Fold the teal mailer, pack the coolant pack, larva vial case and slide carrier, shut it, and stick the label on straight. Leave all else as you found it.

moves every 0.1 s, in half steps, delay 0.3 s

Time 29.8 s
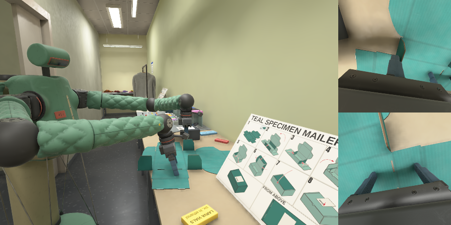C510 R510599448526596500501500400104e407534359 L525584513501600500502500400000e467548626

L392520527e477516548
L393520527
L394520525
L396524526
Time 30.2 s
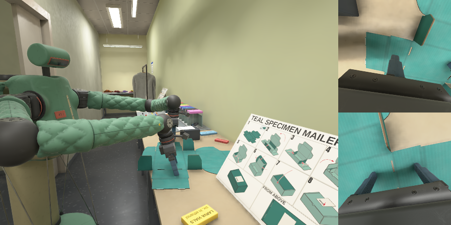C510 R510599448527596500501500400104e407534359 L504588520501600500502500400000e461552639

L407540522
L426554518
L457540509
L483516504
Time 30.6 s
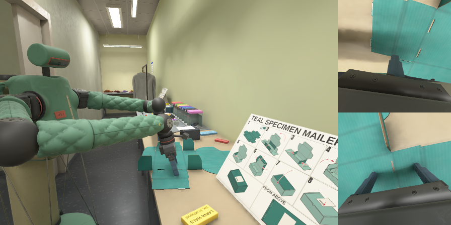C510 R510599448527596500501500400104e407534359 L483592526501600500502500400000e456557648

hold
L500498500
hold
hold
